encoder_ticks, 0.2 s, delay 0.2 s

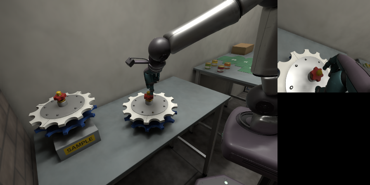R joints 2 11 36 106 -49 64 97, 480 123 1053, 1 -1 -100, 74 -67 1, 31, tips 15 16 124, 15 81 126, 7 44 74, -10 40 66, -22 39 59. Torso joints 644. Base. Camera 128 619 1374, 57 -67 -48, -79 -61 -8
2071,2172,2459,3249,1494,2777,3149,31,15,16,124,15,81,126,7,44,74,-10,40,66,-22,39,59,644,0,0,2048

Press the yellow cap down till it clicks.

2049,2059,2491,3234,1600,2874,3096,40,15,9,124,14,84,125,6,44,74,-10,40,66,-21,39,59,645,0,0,2048
